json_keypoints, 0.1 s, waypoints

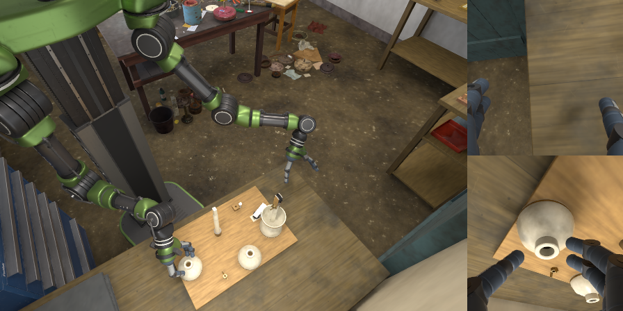R 514 -151 886, 34 15 -93, -41 91 0, 50, tips 0 -34 146, 12 33 147, -12 33 147. L 619 457 874, 49 -12 -86, -44 -89 -13, 126, tips 0 75 145, 12 -74 147, -12 -74 147. Base. Camera 826 -237 1890, -40 45 -80, 76 65 -1
{"right": {"points": [473.2, -169.2, 997.6, 528.2, -183.0, 886.2, 499.6, -119.4, 886.1], "thumb": [0.0, -34.0, 145.5], "index": [11.5, 32.8, 146.7], "middle": [-11.5, 32.8, 146.7]}, "left": {"points": [560.2, 471.5, 977.6, 587.1, 392.1, 864.9, 651.7, 521.8, 883.5], "thumb": [0.0, 75.2, 145.4], "index": [11.5, -74.1, 146.5], "middle": [-11.5, -74.1, 146.5]}, "base": [0.0, 0.0, 0.000]}

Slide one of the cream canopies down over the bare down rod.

{"right": {"points": [476.0, -168.3, 987.9, 531.3, -181.3, 876.6, 502.1, -118.0, 876.6], "thumb": [0.0, -34.4, 145.5], "index": [11.5, 32.4, 146.6], "middle": [-11.5, 32.4, 146.6]}, "left": {"points": [559.5, 470.8, 978.2, 586.5, 391.5, 865.5, 651.1, 521.2, 884.3]}, "base": [-0.2, -0.2, 0.000]}
